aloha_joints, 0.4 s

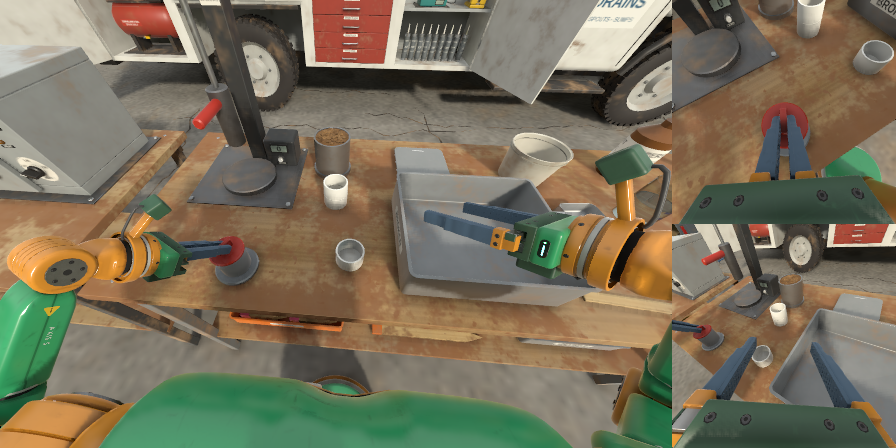R joints 22 50 22 143 -96 90 28, 367 -155 229, 69 52 -50, 47 -85 -24, 80. L joints -18 51 38 133 -106 84 -8, 353 264 95, 59 -28 -76, -45 -90 -2, 9. Torso joints 749. Camera 127 7 491, 61 5 -79, 8 -100 0
[-0.314, 0.892, 0.657, 2.328, -1.846, 1.459, -0.132, 0.11, 0.376, 0.873, 0.390, 2.501, -1.677, 1.565, 0.492, 1.00, 0.749]

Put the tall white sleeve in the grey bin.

[-0.305, 0.901, 0.653, 2.321, -1.840, 1.460, -0.127, 1.00, 0.537, 0.866, 0.038, 2.469, -1.892, 1.502, 0.563, 1.00, 0.749]
